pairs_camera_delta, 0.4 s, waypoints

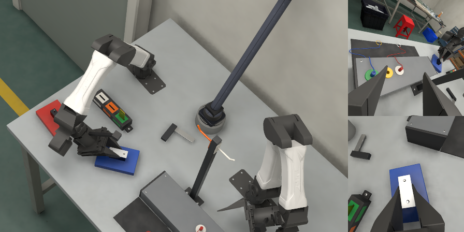R -178 115 1844, 52 53 67, -20 84 -51, 25. L 144 315 1692, -96 17 22, -15 -98 11, 75. Camera 1709, 14 -51 -85

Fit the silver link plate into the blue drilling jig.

R: position x=-1 y=+2 z=+4 rotation rx=+0.2 ry=+0.2 rz=+0.5 grip=-3 | L: position x=+0 y=+0 z=+0
